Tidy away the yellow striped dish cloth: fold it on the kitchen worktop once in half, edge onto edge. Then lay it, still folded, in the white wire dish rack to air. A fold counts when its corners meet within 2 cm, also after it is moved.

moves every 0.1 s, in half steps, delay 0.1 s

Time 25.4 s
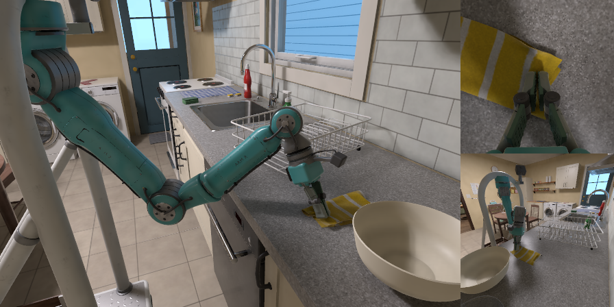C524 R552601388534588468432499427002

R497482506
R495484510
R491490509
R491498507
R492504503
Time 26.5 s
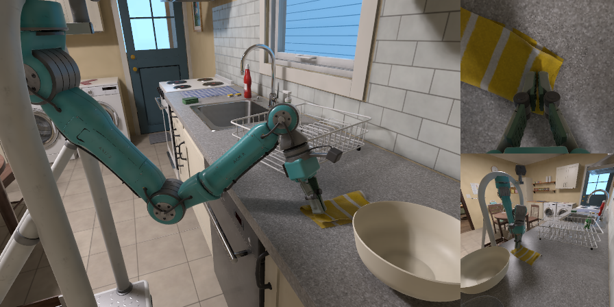C524 R551600390534588468432500427002

hold
R498500498
R498502496500500498526
R498502498
hold
R498498500
hold
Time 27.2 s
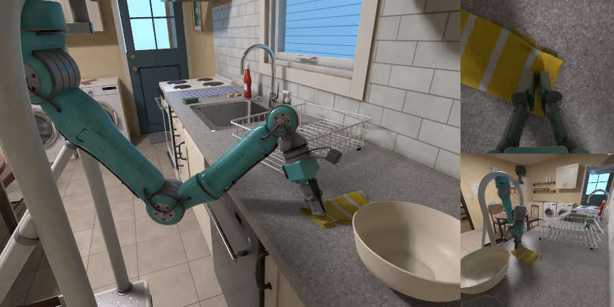C524 R551601390535588468432500427020

hold
R500494500
R504476502498500498500
R511458507496502498500
R537462515500506500500
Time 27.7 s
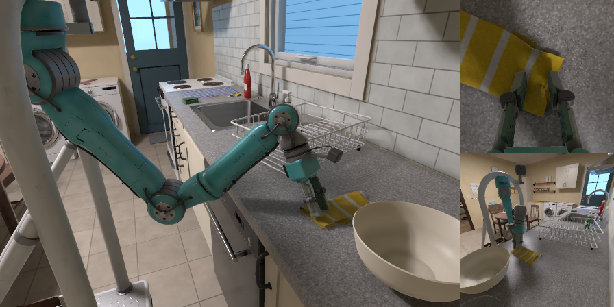C524 R552598390536587467432500427028

R565478520504512502505
R578488523508514505500
R580494525511516507500
R578496525511516509500
R574496523511514509500
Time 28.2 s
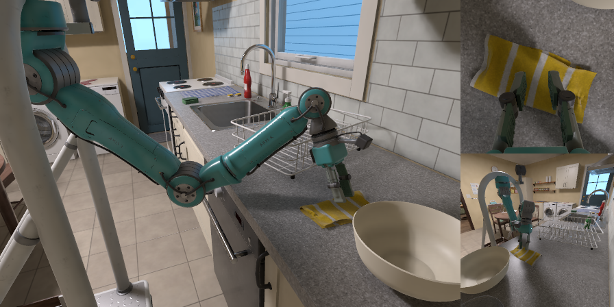C524 R571594396527591468423500436033

R561496519509512507500
R543496514506508503500
R521496508
hold
hold
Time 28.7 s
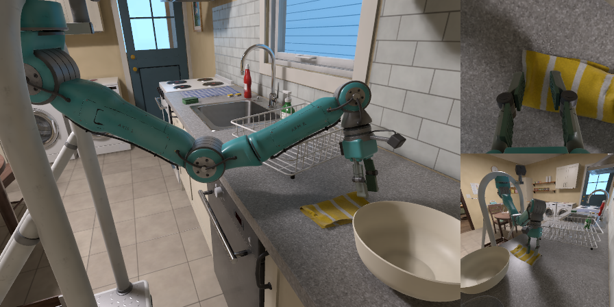C524 R584594400520594472418500442033

R498498500502500500500
hold
R498496500500500500500
R496500500
R498514500
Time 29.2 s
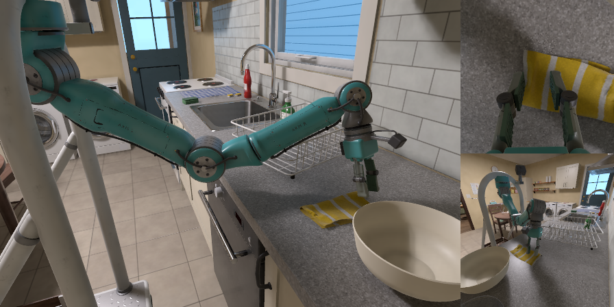C524 R584594400520594472418500442033

R498528500
R496528500
R498522500
R498518500
R496516500500500500489
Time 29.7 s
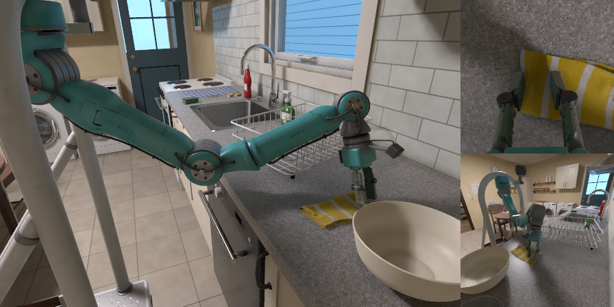C524 R584601399520594472418500442033

R494508499
R492504499500500500490
R490504497500500500490
R488504495500500500490
R488504495500500502490
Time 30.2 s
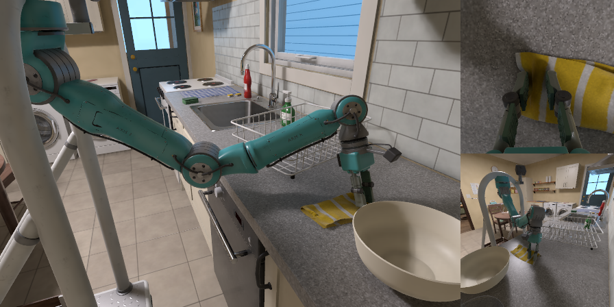C524 R583602399521594472418501442022

R490506497500500502490
R492506497500500502490
R494506497500500502493
R496506500500500500494
R496506500498500500494
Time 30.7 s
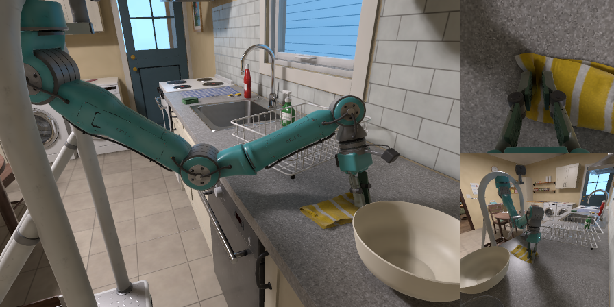C524 R581602399520594472418501442007

hold
R496504500500500502500
hold
R498504498500500502490
hold
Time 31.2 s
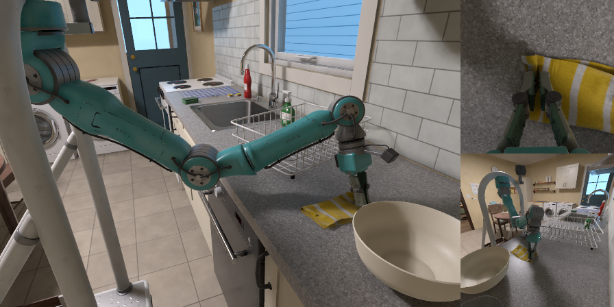C524 R581602399520594472418500442004

hold
R486476497497500494500
R476444494491500485500
R471418491488502481500
R467408491486502481500
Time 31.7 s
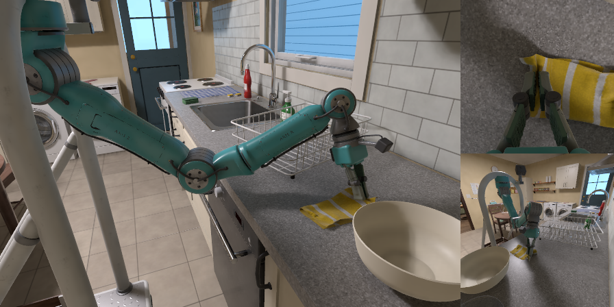C524 R577592398528590467418505443004

R465404491486502479500
R463406489488502479500
R461404489488504479500
R461404489490504477500
R463406491490504477500
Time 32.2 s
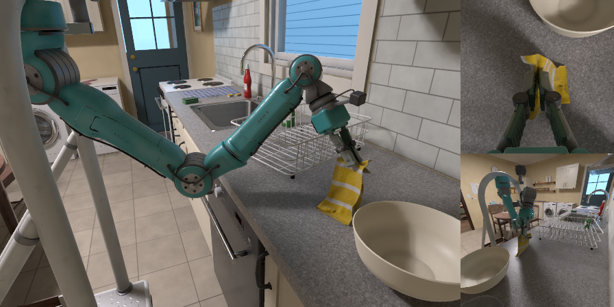C524 R567566395546578456419516443004

R462406499490504479500
R466408525492502479500
R469412552492500479500
R474418572494498479500
R475424584496496480500
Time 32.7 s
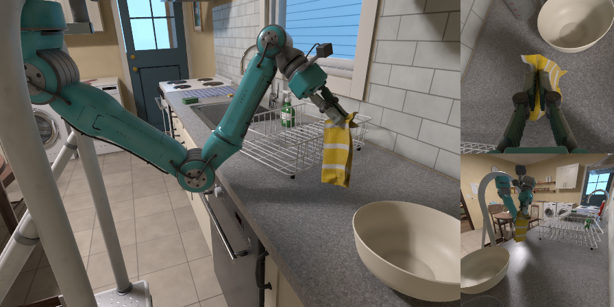C524 R559542405560563451423527442004

R472428588498496482500
R470430590499496484500
R470434592499494484500
R468436594499494484500
R466442595499494486500
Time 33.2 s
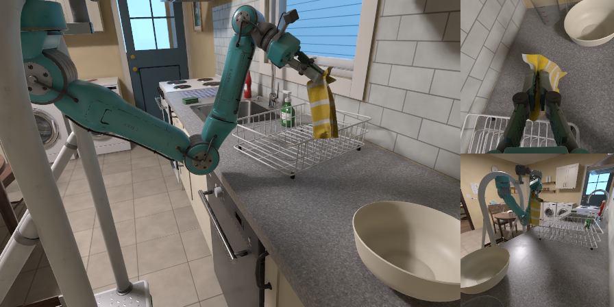C524 R551523431572552453432538438004

R463448597501494488500
R461454599501492490500
R459458601501492490500
R459462603501492492500
R461470603501490494500
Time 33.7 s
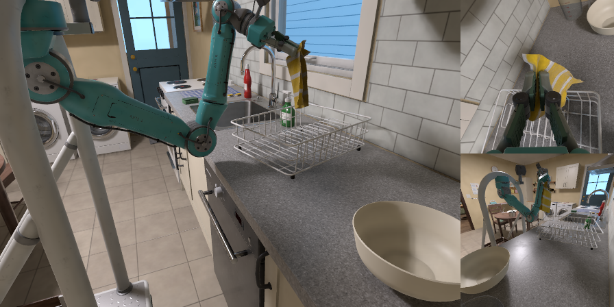C524 R541511459579544458440545433004

R463480605499490494500
R464490607496490496500
R473510606494490499500
R479534599492492503500
R489564579487496511500
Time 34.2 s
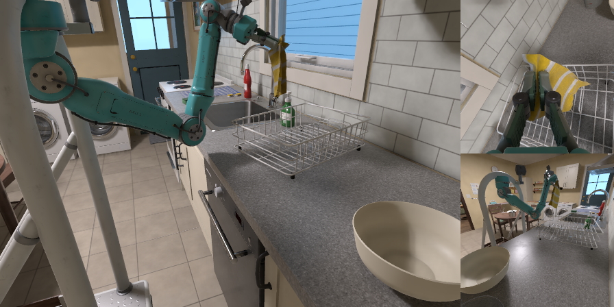C524 R533512489583542463447542427004

R499588558484498517500
R505604535484500519500
R506604519484502521500
R507584509486502519500
R504556504491502513500
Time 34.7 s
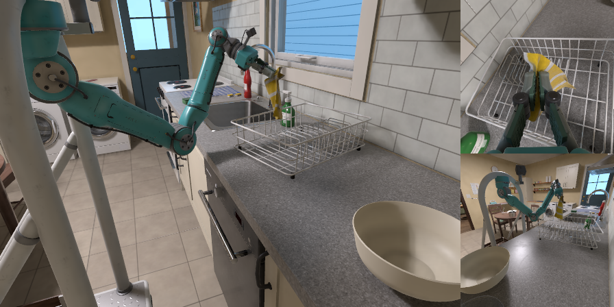C524 R535539499575549456441521422004

R500528500495502508500
hold
hold
R500496498
hold
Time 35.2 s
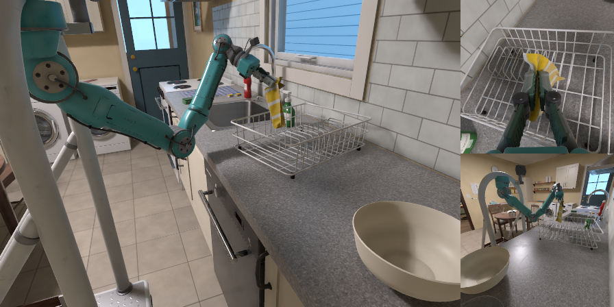C524 R535543500573551454439517422004

hold
hold
hold
hold
hold
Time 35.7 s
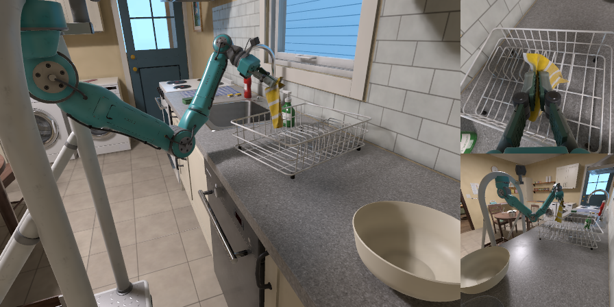C524 R535543500573551454439517422004

hold
hold
hold
hold
hold
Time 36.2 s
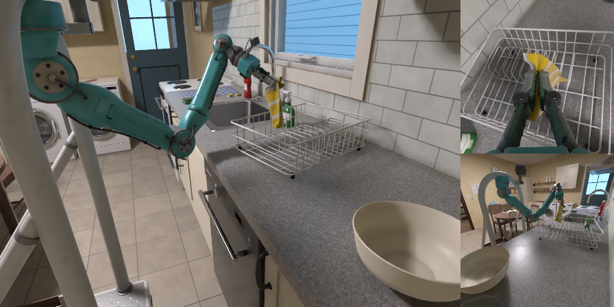C524 R535543500573551454439517422004

hold
hold
R495522514495500506500
R494546528491502511500
R499558536489504515500
R509562537488506517500
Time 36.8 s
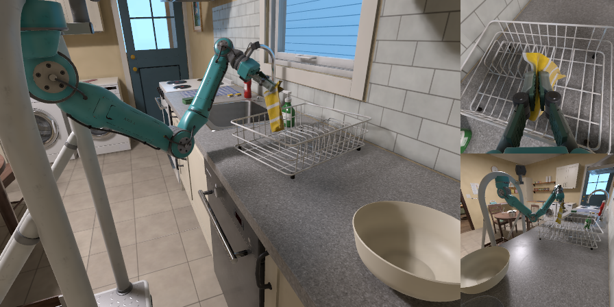C524 R535550504569553451437510423004

R527558536488506517500
R541550536490504519500
R551542535494504520500
R557536533498504520500
R560534529504504524500
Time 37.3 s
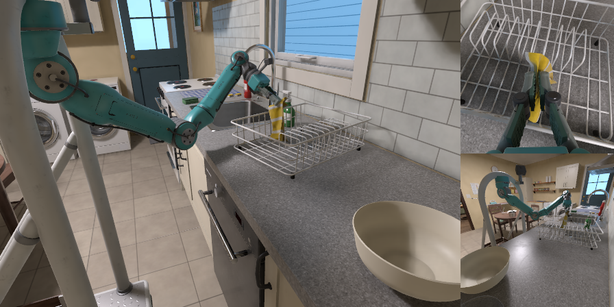C524 R546565515556559441433491427003

R560532523512504527500
R561534513522502528500
R559536509530500529500
R556538505536498525500
R550538504540498522500
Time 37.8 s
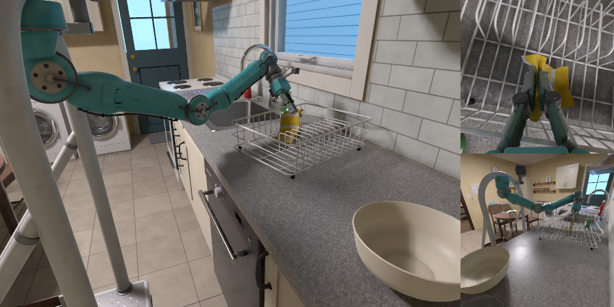C524 R563576520536579451434485427003

R546540506542498520500
R541540510543498516500
R537542513543500512500
R535542515543502510500
R531536513538502505500
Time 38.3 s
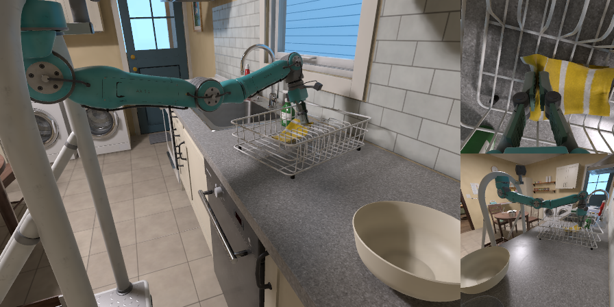C524 R574589523522596485435503424003

R523528512532502503500
R511514507520502502500
R504500500
hold
hold
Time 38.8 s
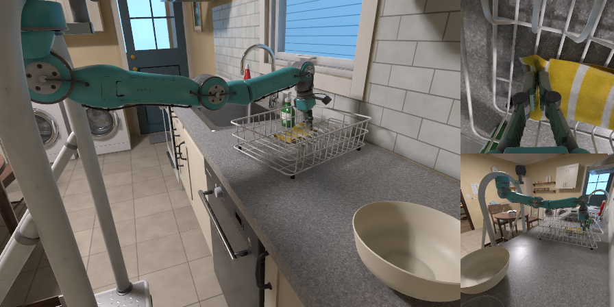C524 R579595525520598503434516427003

hold
R498496498
R498496498500500500526
hold
hold
hold
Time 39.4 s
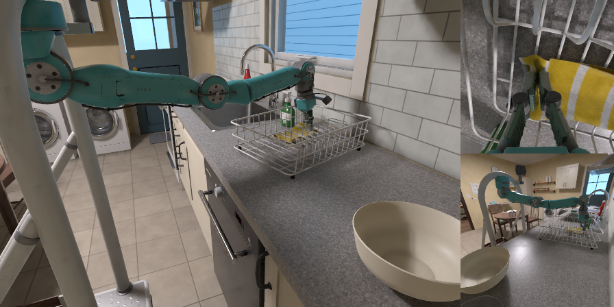C524 R579595525520598503433515427012

hold
hold
R498488496498500496500
R499472494493502489500
R497460490487504487500
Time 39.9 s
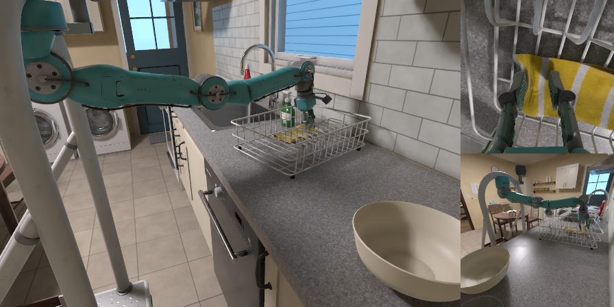C524 R579593524522597501434516427030

R499452490485504485500
R499444488485504483500
R499428486482504480500
R501414484480504478515
R503408484478504476500
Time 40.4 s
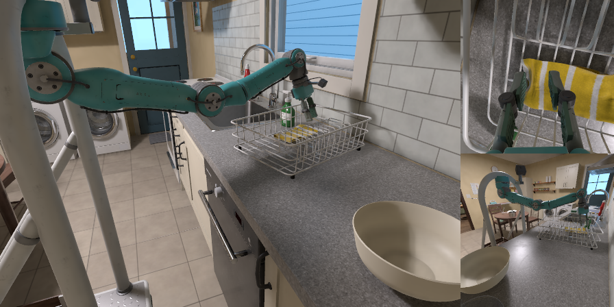C524 R579577521538592486434516427030

R503412484476506474540
R505418484476506474540
R505432486480506478540
R503446490483504482540
R503466492489502487534
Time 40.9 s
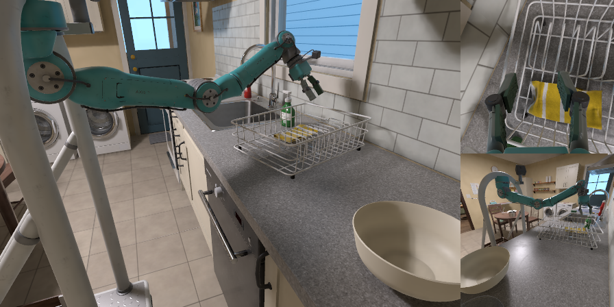C524 R581556518555576467434516427068

R500484496
R498496498
hold
hold
hold
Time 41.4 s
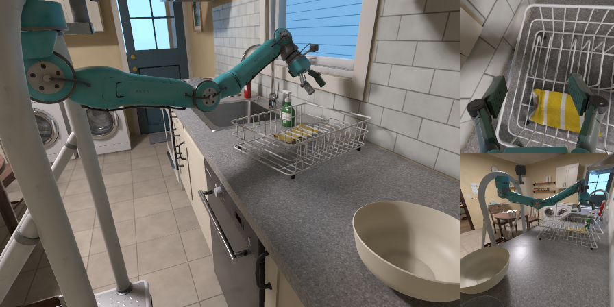C524 R581553517558573464434516427093

hold
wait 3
R498498496
hold
R498496496
hold
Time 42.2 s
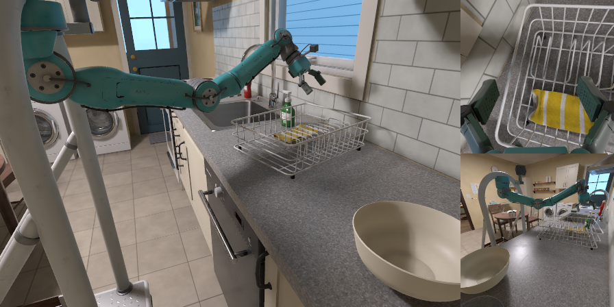C524 R581553517558573464434516427096

hold
hold
hold
hold
hold
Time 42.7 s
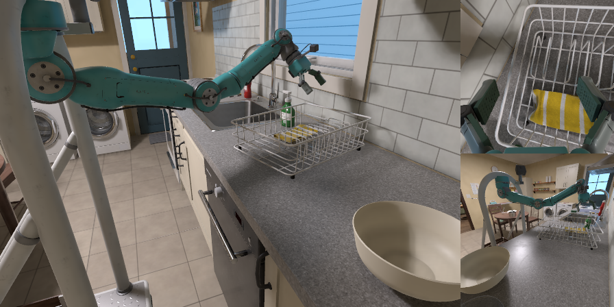C524 R581553517558573464434516427096

hold
hold
hold
hold
hold
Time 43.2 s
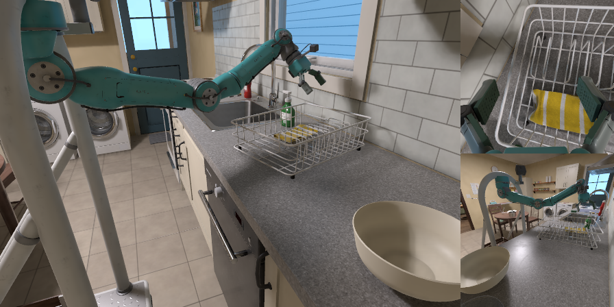C524 R581553517558573464434516427096

done
